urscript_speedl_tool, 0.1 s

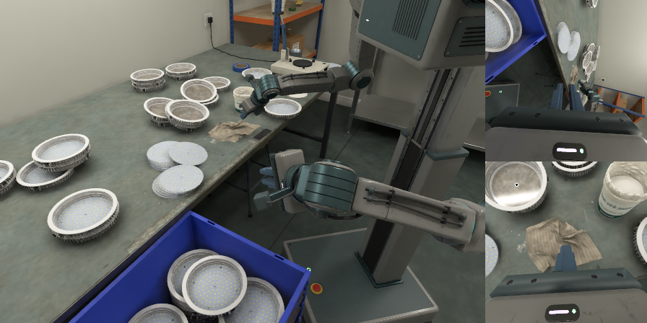R 1 580 1113, -44 79 44, 72 1 70, 0. L 51 409 503, -39 51 77, -20 -86 47, 12. Camera 1412, 0 59 81, 100 1 0

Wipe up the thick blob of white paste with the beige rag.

speedl(in_tool([0.098, 0.002, 0.139, -0.41, -0.10, 0.57]), a=5) # right
rq_move(255) # right
speedl(in_tool([0.000, 0.000, 0.000, 0.00, 0.00, 0.00]), a=5) # left
rq_move(226) # left
